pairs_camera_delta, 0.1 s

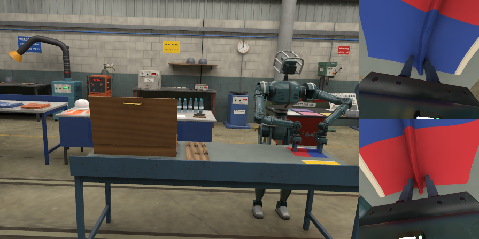R 943 250 2204, -3 98 20, -4 20 -98, 30. L 1140 259 2189, -4 98 20, 5 -19 98, 30. Base. Camera 663, 3 -98 -20

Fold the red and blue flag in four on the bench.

R: position x=-1 y=+3 z=+0 rotation rx=+0.5 ry=+0.0 rz=+0.3 grip=-4 | L: position x=+1 y=+3 z=+0 rotation rx=+0.0 ry=+0.0 rz=-0.1 grip=-4 | base forward=+0 left=+0 turn_left=+0.0
